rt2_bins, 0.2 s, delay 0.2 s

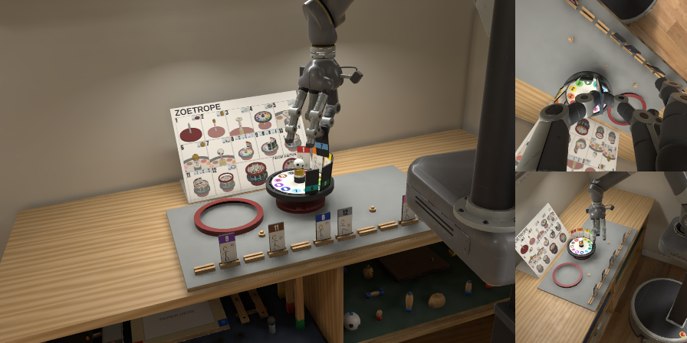R 545 203 1026, -3 4 -100, -63 77 5, 0, tips 0 -12 175, 30 94 176, 0 9 177, -30 95 176. Base. Camera -548 529 1414, 91 -13 -40, -17 -98 -7

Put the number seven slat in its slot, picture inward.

0 133 144 96 128 128 157 255 128 128 128 128 128 128 128 128 128 128 128 128 128 128 128
